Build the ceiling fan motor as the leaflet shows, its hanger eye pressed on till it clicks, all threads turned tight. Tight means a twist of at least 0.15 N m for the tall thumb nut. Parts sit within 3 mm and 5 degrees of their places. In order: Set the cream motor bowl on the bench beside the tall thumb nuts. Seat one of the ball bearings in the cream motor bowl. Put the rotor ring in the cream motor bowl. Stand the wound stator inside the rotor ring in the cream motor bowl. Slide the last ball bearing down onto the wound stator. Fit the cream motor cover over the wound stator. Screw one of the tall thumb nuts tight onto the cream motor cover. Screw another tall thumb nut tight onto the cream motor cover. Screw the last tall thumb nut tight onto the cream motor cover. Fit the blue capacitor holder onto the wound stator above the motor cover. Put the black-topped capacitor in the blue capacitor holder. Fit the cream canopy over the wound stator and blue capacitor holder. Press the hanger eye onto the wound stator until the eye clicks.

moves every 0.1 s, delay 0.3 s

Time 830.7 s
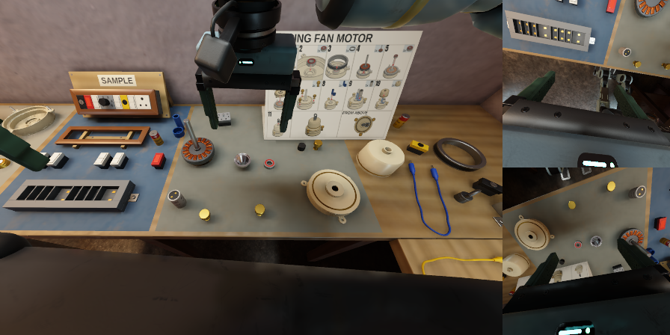C555 R495549310500600500400500507110e569505292 L412541284500600500600500493110e356502234

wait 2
L499500500500499499500
L498501501500498499500
L497501502500497498500
L496502502501496497500e496508496
L494502503501495496500e495510494
L494503503501494495500e495513495
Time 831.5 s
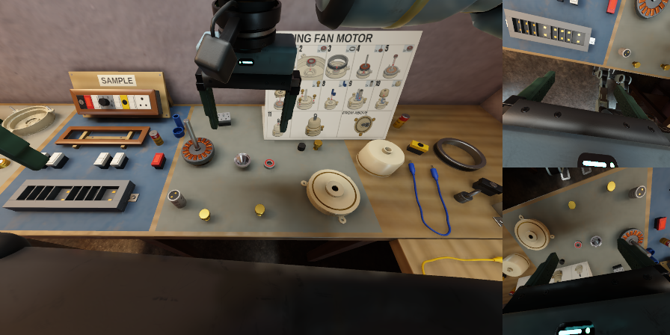C555 R495549310500600500400500507110e569505292 L411541285501600500600499494110e355503234

L494504504500493494500e494516496
L494505505500492493500e493519496
L494506506500491492500e493521496
L494508507500491492500e494524500
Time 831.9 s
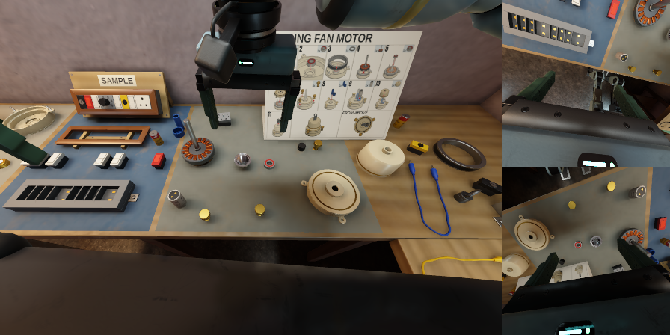C555 R495549310500600500400500507110e569505292 L409542286508600501600492502110e353507232

L496509508499492491500e495525503
L498510509499493491500e495526503
L501511511499493491500e496527506
L504511512498493491500e498528512
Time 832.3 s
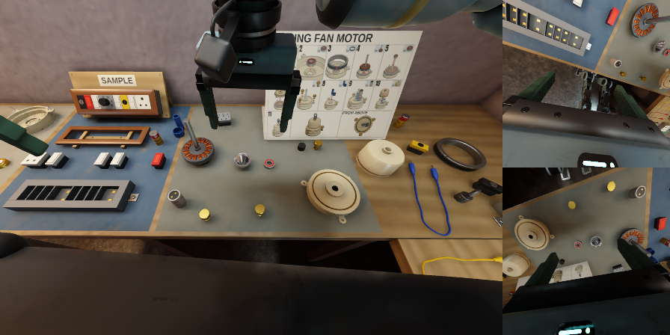C555 R495549310500600500400500507110e569505292 L406545289520598503597480515110e350517231

L507512514497494490500e499528515
Re500501500 L510513515497495491500e501527518
L514512516497496492500e503526522
L518510517496498493500e505523526
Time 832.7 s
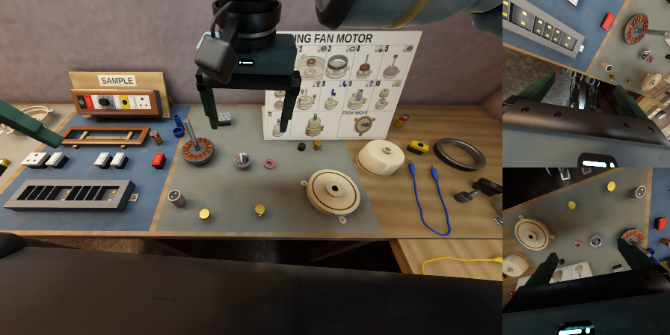C555 R495549310500600500400500507110e569505292 L407550294533594503591467525110e349528234

L521510518496499494500e508519529
L525508518496500495500e510515531
L528507517496500497500e512511533
L530506517496501499500e514507535
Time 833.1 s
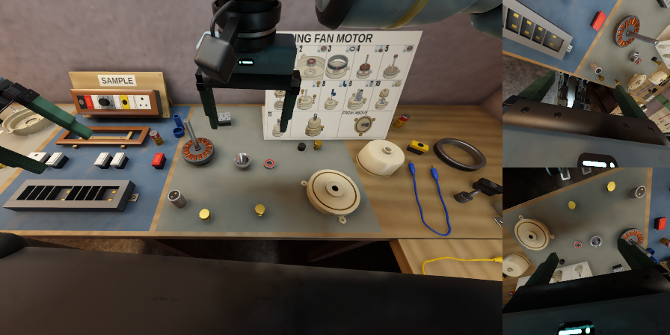C555 R495549310500600500400500507110e569505292 L413555301544590499585459532110e350540243

L531504516497502501500e516503536
L531503515497502502500e517498534
L531502513498502504500e518493533
L531500512499502505500e520488532
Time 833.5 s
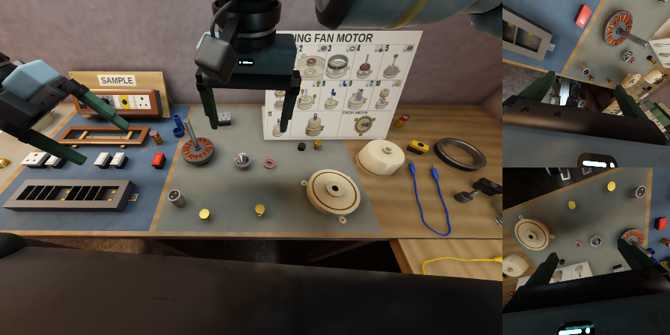C555 R495549310500600500400500507110e569505292 L425557308547588493584458533110e355545257

L530500511499502507500e522485532
L527499511500502508500e522482529
L524499510501501509500e522480526
L521498508502501509500e520476521
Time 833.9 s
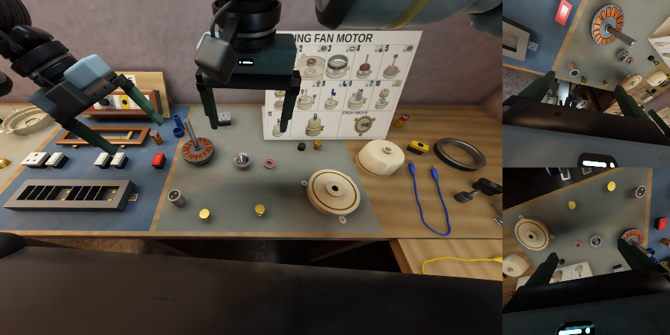C555 R495549310500600500400500507110e569505292 L439558314541591489588464532110e363543272

L519499507502500510500e519476518
L516497508503499510500e519477516
L513497508503499510500e518477514
L511497507503499509500e517478510
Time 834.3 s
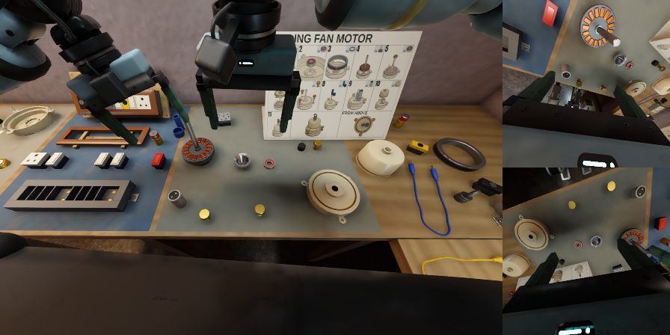C555 R495549310500600500400500507110e569505292 L449558318527596489593477530110e372534283

L508497506503499509500e516477508
L506498505503498508500e514481506
L505496505504498507500e512482504
L503498505503499506500e510486503
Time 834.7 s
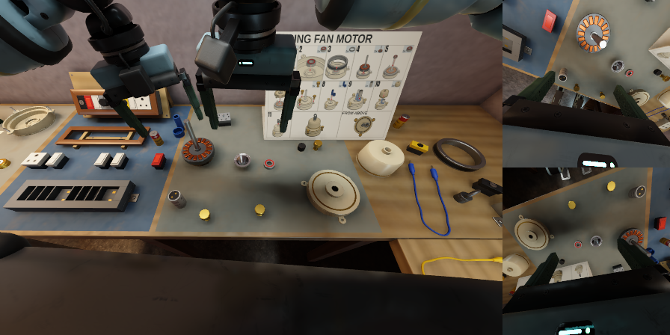C555 R495549310500600500400500507110e569505292 L454556321513599493594489531110e381524289

L502497504503499505500e508488502
L501499503502499504500e506490501
L501499502
hold
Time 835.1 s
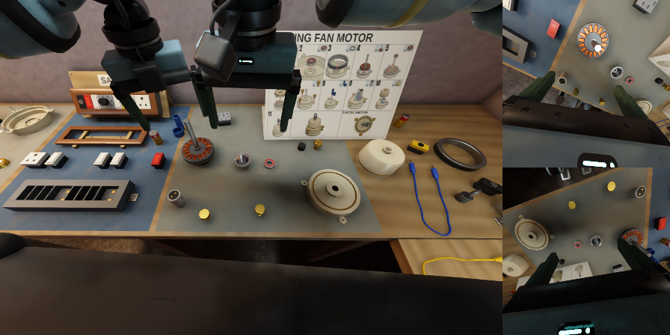C555 R495548310500600500400500507110e568505292 L456555323503600498594498533110e386516291

hold
hold
R505501504500495500500
R510502508500490500500
R516504513500484500500 L500500500500500501500
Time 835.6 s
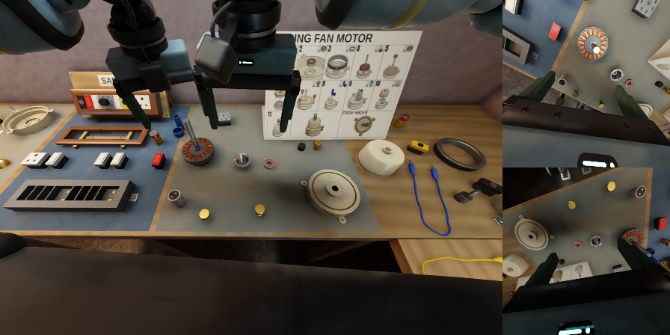C555 R495549310500600500400500507110e569505292 L456555324501600500594500534110e388514291

R521506517500480500500
R523506519500478500500
R523505519500477500500
R522506519500477500500e515509499
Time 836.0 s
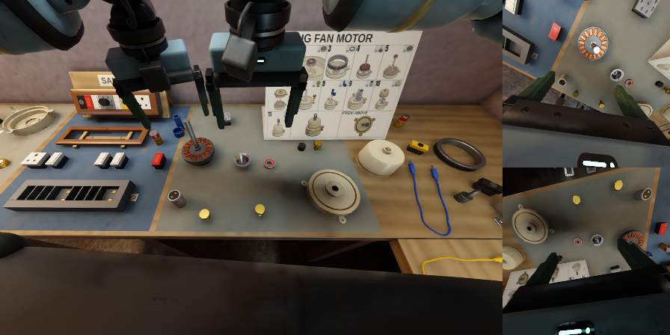C555 R499550313500600500400500494110e572507292 L456555323500600500594500534110e388514291

R522506519501477500500e515507498
R523506518500477500500e514507498
R522505517500478500500
R517504514500483500500
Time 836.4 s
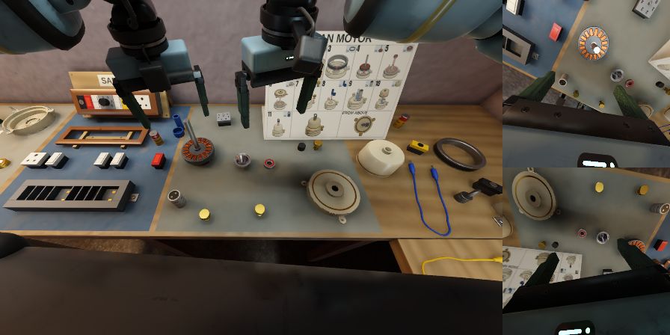C555 R509552321500600500408500461110e578512292 L456555323500600500594500534110e388513292

R512503510500488500500
R506502505
R502501501501498500500
R500500500
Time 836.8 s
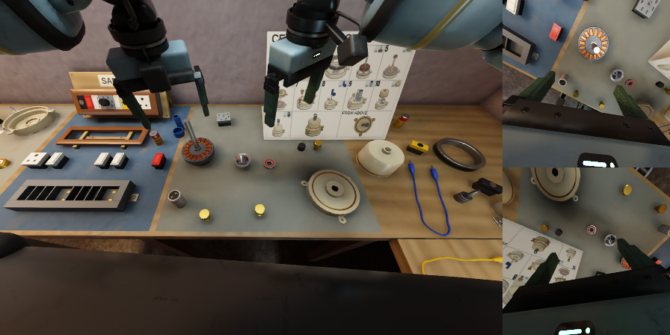C555 R518555328500600499424499435110e583516292 L456555324500600500594500534110e388513292

hold
hold
B500502500
B500504501
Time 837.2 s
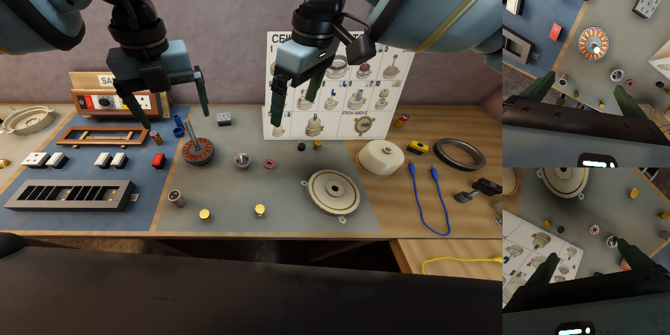C555 R519555329500600500428500431110e584516292 L456555324500600500594500534110e388513292

B500508502
B500511503
B501515503
B501518504
R499500500 B501520504
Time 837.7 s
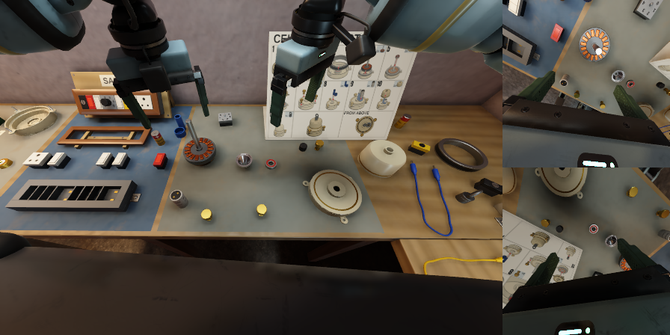C555 R519555329500600500428500431110e584516292 L456555324500600500594501534110e388513292

B500523505
B500526506
B501528507
B501530507
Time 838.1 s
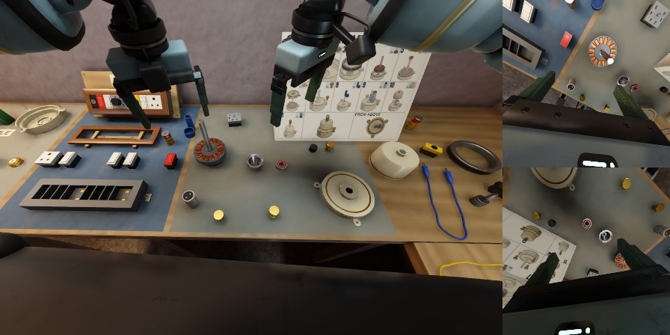C555 R519555329500600500428500431110e584516291 L456555323500600500594500534110e388513291

B501532507
B501534507
B501536508
B501538508
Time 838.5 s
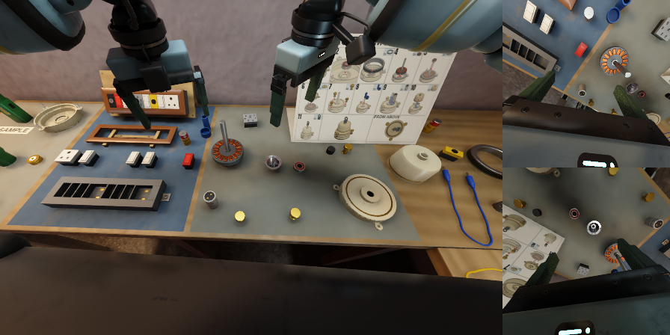C555 R519555329500600500428500431110e584516292 L456555324500600500594500534110e388513292

B501539509
B501539509
B501539509
B501540509
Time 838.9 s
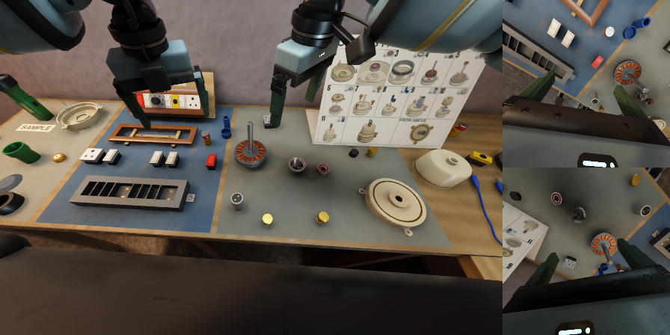C555 R519555329500600500428500431110e584516292 L456555324500600500594500534110e388513292

B501540509
B501540509
B501539508
B501538508
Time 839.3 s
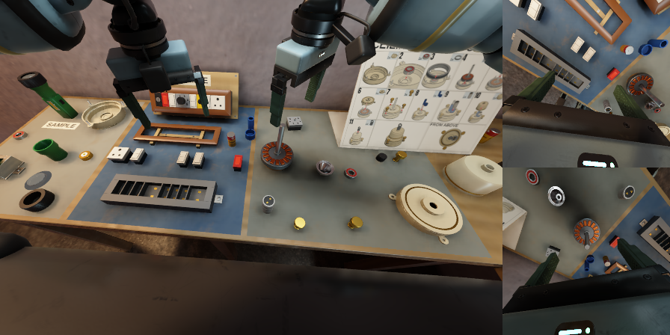C555 R519555329500600500428500431110e584516292 L456555324500600500594500534110e388513292

B501537508
B501536508
B501534508
B501532508
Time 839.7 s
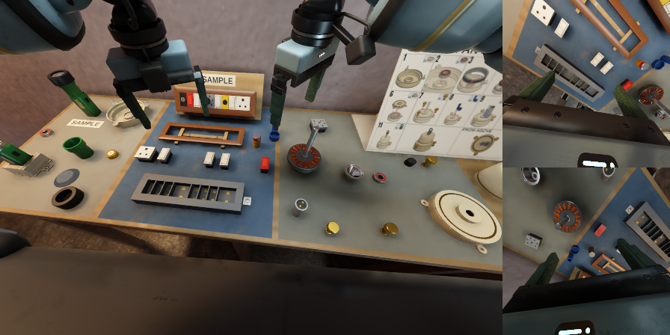C555 R519555329500600500428500431110e584516292 L456555324500600500594500534110e388513292

B501530507
B501528506
B500526505
B500523505
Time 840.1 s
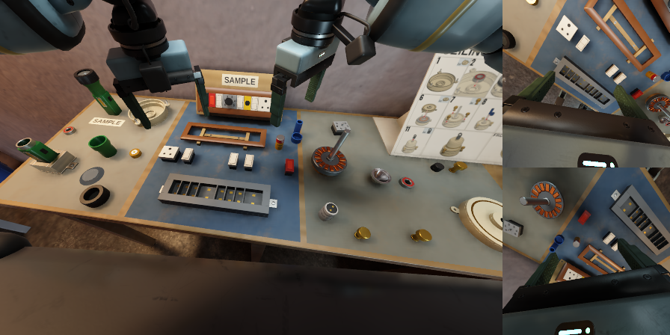C555 R519555329500600500428500431110e585516291 L456555324500600500594500534110e388513292

B501520505
B501517504
B501514503
B500511502
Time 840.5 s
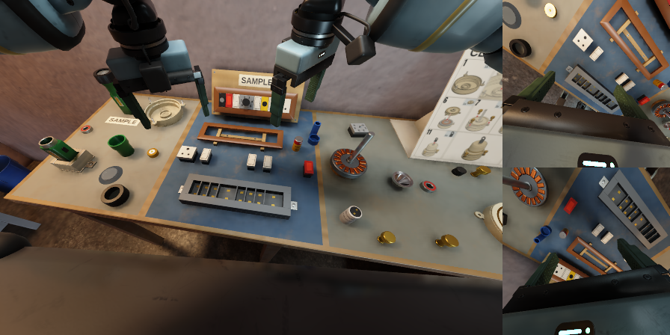C555 R519555329500600500428500431110e585516291 L456555324500600500594500534110e388513292

B500508502
hold
B500502500
B500502500
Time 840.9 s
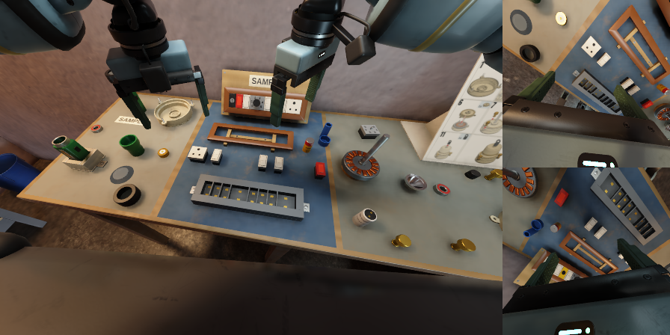C555 R519555329500600500428500431110e585516291 L456555324500600500594500534110e388513291

B501505501
B502509503
B503513503
B503516503
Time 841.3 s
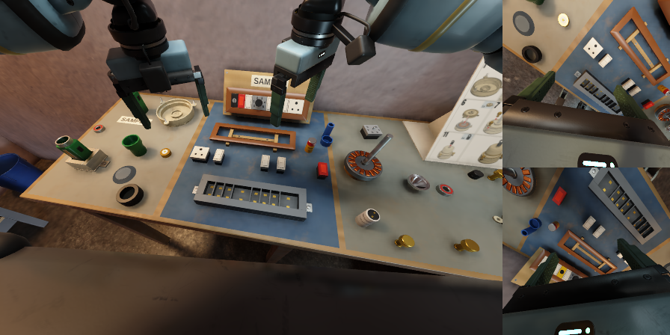C555 R519555329500600500428500431110e584516292 L456555323500600500594500534110e388513292

B503519504
B504522505
B505524506
B505526506
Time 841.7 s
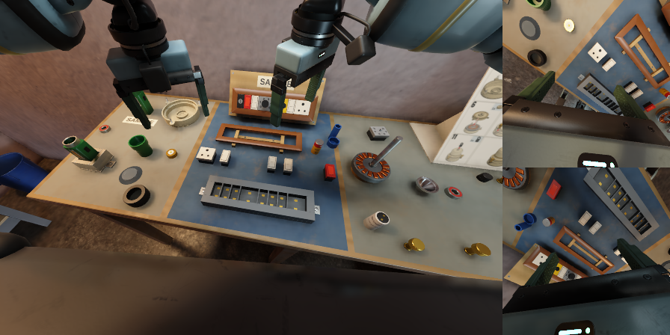C555 R519555329500600500428500431110e584516291 L456555323500600500594500534110e388513291

B505529507
B506532507
B507533508
B507535508
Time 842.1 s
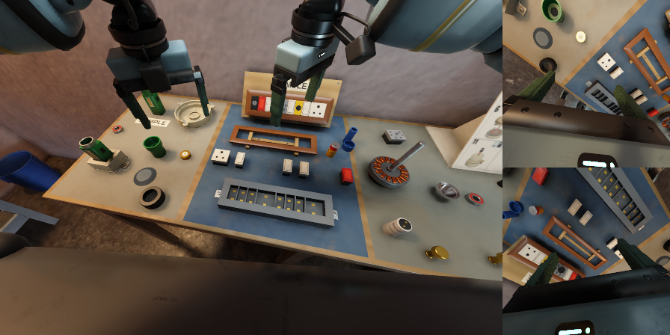C555 R519555329500600500428500431110e584516291 L456555323500600500594500534110e388513291

B507537508
B507538508
B507538509
B507539509
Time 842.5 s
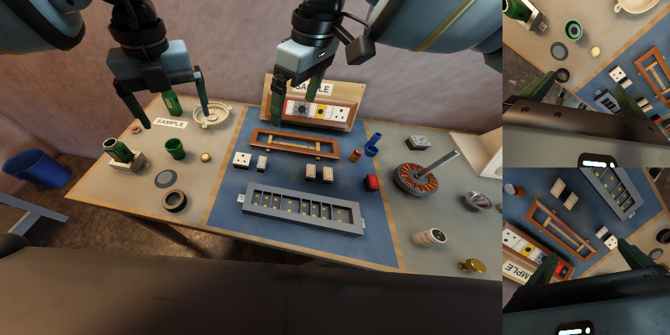C555 R519555329500600500428500431110e584516291 L456555324500600500594500534110e388513291

B507540509
B507540509
B507540509
B508539509
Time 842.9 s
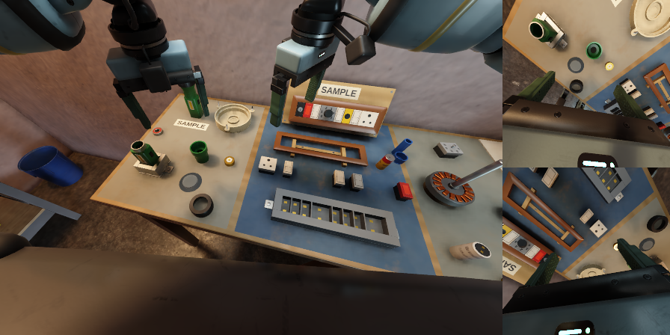C555 R519555329500600500428500431110e584516292 L456555324500600500594500534110e388513292

B508538509
B507537509
B506537508
B506535508
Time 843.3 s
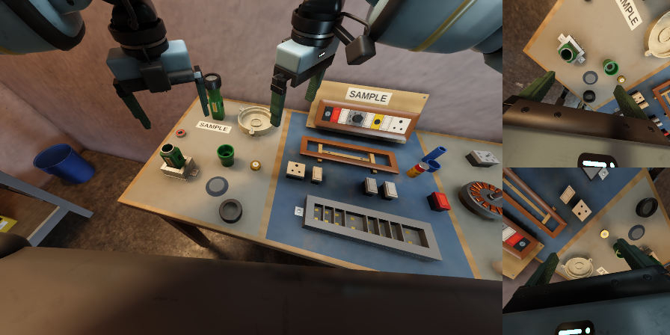C555 R519555329500600500428500431110e584516292 L456555324500600500594500534110e388514292

B506533508
B506531507
B506529506
B505526506
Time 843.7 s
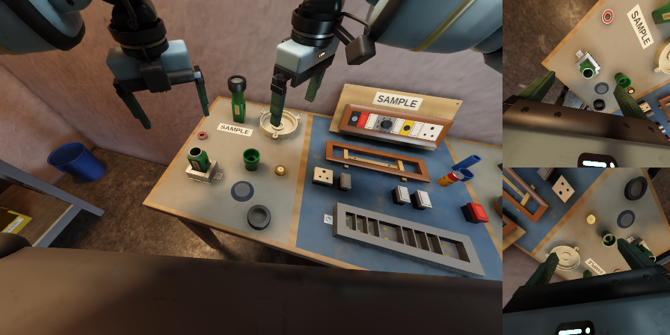C555 R519555329500600500428500431110e585516292 L456555324500600500594500534110e388514292

B504523506
B504521505
B504518504
B503515503
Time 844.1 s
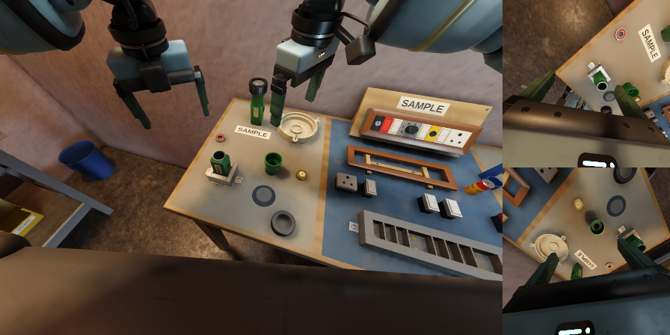C555 R519555329500600500428500431110e585516291 L456555323500600500594500534110e388513291

B502512503
B502508502
B501505501
hold
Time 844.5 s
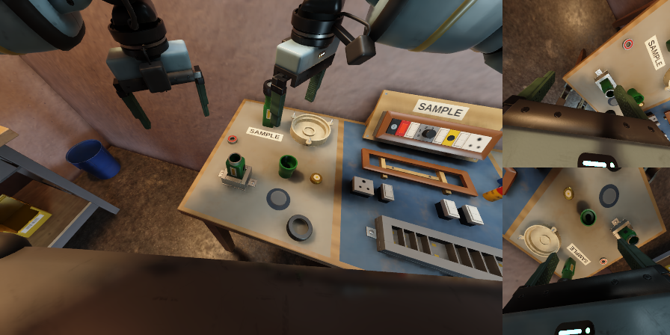C555 R519555329500600500428500431110e585516291 L456555323500600500594500534110e388513291

hold
R501500500500500500460 L501500500500500500460
R504504505500497500460 L505505506500500500460
R507509510500494500460 L509510514500500500460
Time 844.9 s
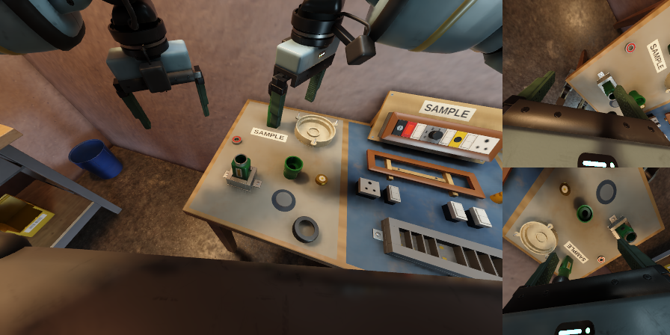C555 R519555329500600500428500431110e584516291 L456555323500600500594500534110e388513291

R512514517500490500500 L516517523500500500460
R517518523500487500500 L522523530500500500470
R520522526500484500500 L526527535
R521524528500483500500 L527529538
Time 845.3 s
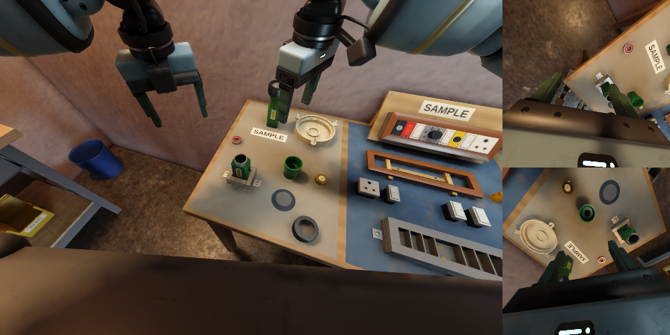C555 R521557331500600500431500428071e585518292 L458557326500600500594500534080e390514293

R521523528501483500500 L528529539
R521523528501483500500 L528529538
R521523528500483500500e497509502 L526527536
R520523527500483500500 L524524533
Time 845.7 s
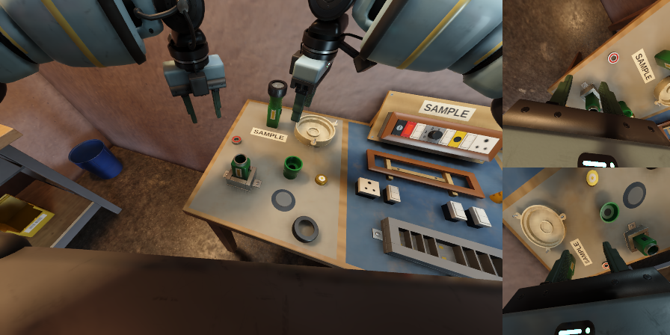C555 R529566341500600500448499414060e586524292 L469568341500600499594501534050e403520301

R519521526501484500500 L518518526
R518520524501485500500 L512513517
R514514518501489499500 L505506508
R508510512501493499500 L501501503501500500500
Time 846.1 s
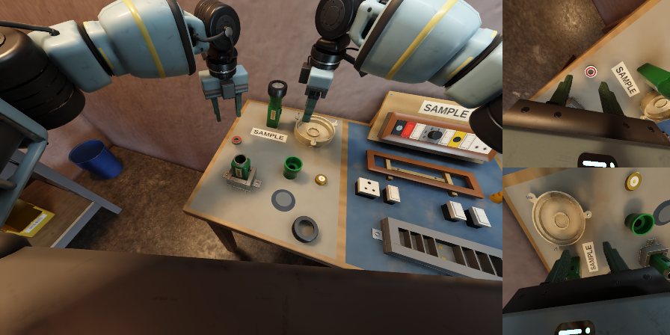C555 R538576353499600499471499404060e585528293 L480579356500600499594500534050e422527306

R503504506501496500500 L500499501
hold
R501500500
hold
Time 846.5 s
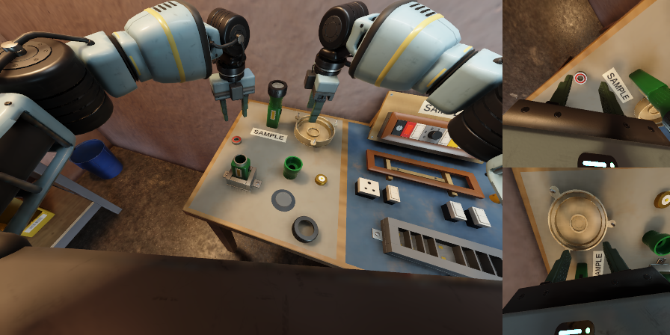C555 R544582361500600500488500401060e582532295 L483583361500600499594500534050e428529307

R500500500 L500501499
L500508496
L499516492
L499525488
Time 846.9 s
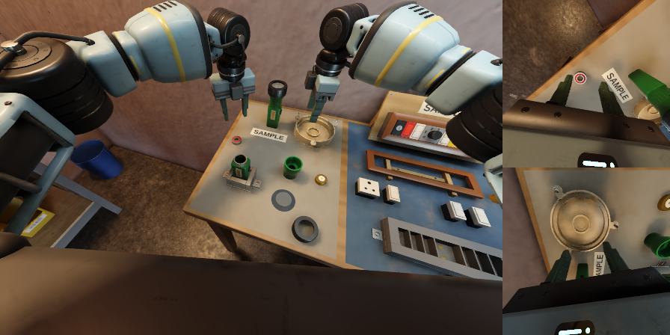C555 R544583362500600500489500401060e582532295 L483583361500600500594500534050e428529307

L499531486
L500532486e491512500
L500529489e494511500
L500523494e498509500
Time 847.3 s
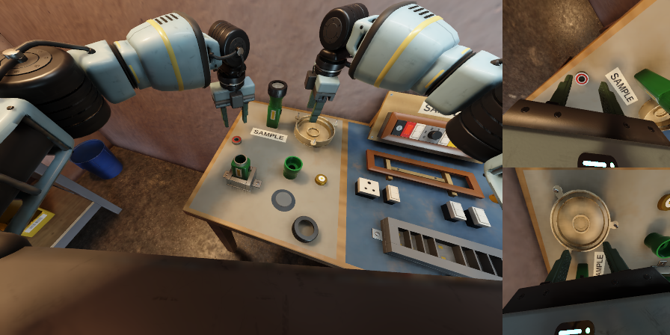C555 R544583362500600500489500401060e582532295 L483589358500600500594500534050e425532307

L500517498
L500513500
L500511500500501500500
L499511500
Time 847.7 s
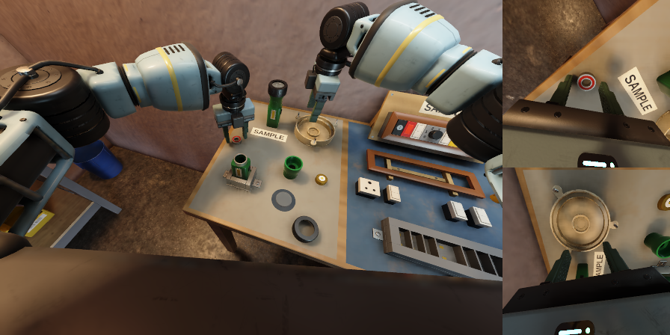C555 R544582362500600500489500401060e582532295 L483601353500600500594500534050e422536307

L499511500
hold
hold
L499507500
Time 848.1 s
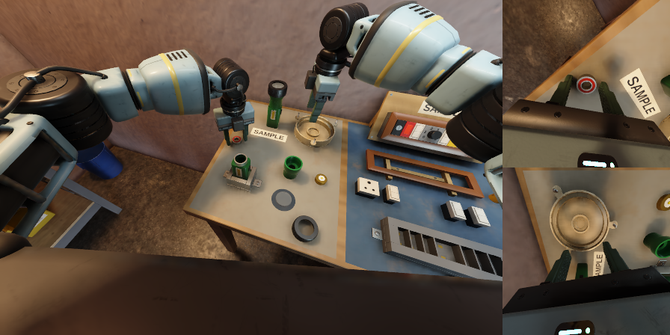C555 R544582362500600500489500401060e582532295 L483603354501600500594499534050e423538307

L499503500
L500499499
L501496499500500501460
L501496499500500501460
L500497500500500500460
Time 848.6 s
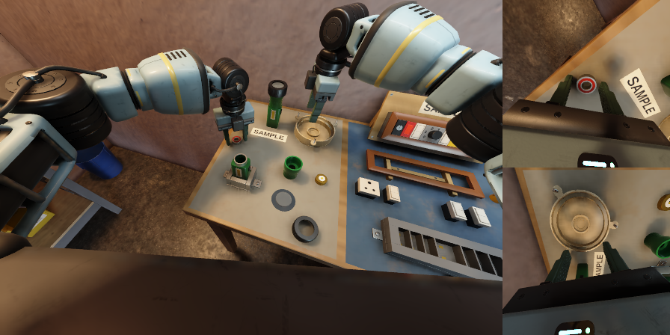C555 R544583362500600500489500401060e582532295 L483603353501600500594500534050e422537307

L500499500500500500466
hold
hold
L500500500
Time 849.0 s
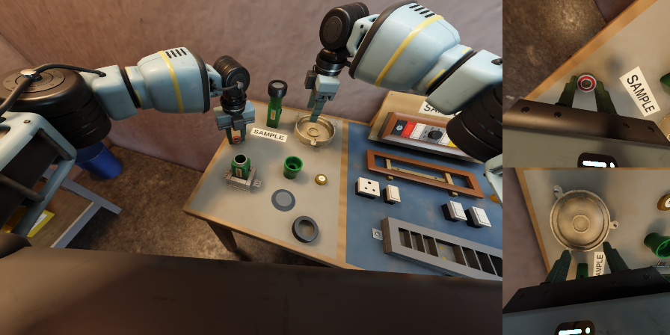C555 R544582362500600500489500401060e582532295 L483602353500600500594500534033e423537307

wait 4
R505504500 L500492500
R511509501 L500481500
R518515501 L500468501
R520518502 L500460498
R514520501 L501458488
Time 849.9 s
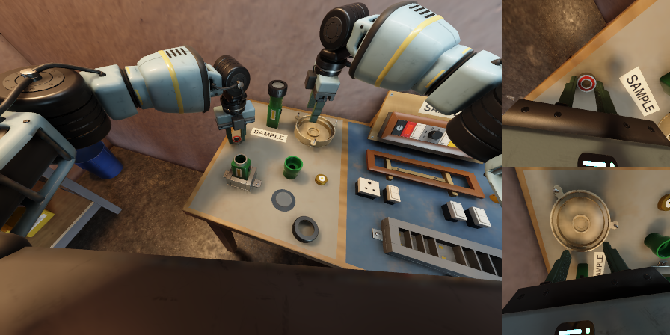C555 R545583362500600500489500401060e583532295 L483600353500600500594500534033e423536307

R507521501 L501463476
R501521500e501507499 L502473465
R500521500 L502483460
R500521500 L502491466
